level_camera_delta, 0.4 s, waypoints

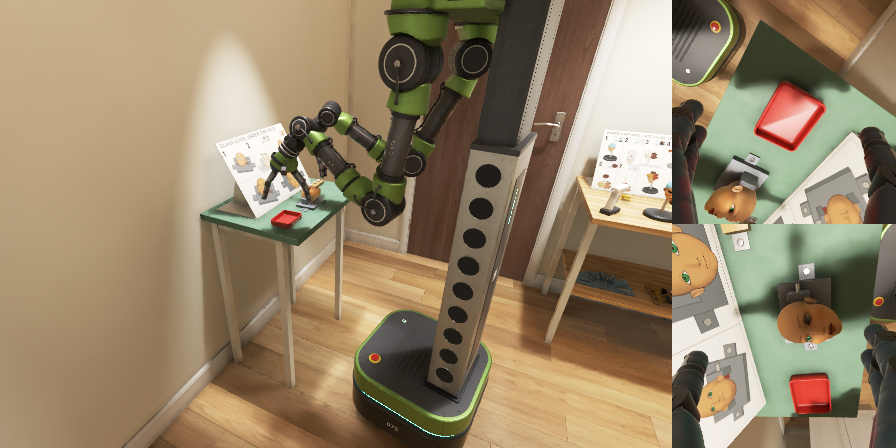R -107 435 1324, -12 99 1, 88 11 -47, 126, tips 0 -75 146, 12 74 147, -12 74 147. L -163 459 1102, 1 100 2, -100 1 -2, 126, tips 0 75 145, 12 -74 147, -12 -74 147. Base. Camera 1381, 1 46 89, 100 -1 0

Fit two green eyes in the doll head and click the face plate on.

R519508493499496486500t500500500i500500500m500500500 L505498502497504502500 B500500500
